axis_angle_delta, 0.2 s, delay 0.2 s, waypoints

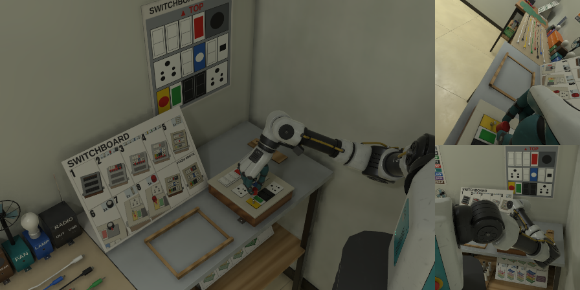R 432 -336 103, -3 -1 -100, 56 83 -3, 4, tips 15 33 124, 16 59 125, 6 45 62, -10 42 56, -22 42 51. Base. Camera 237 612 1051, 25 -74 -63, -95 -32 0

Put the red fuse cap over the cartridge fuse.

position: -0.3 1.3 -0.2; rotation: 0.22 -0.36 0.91 6.1; gripper: 0.0; thumb: 0.1 1.3 -0.4; index: 0.2 -1.3 -0.5; middle: 0.0 0.0 0.0; ring: 0.0 -0.1 0.1; little: 0.0 0.0 0.0
base: 0.0 0.0 0.0
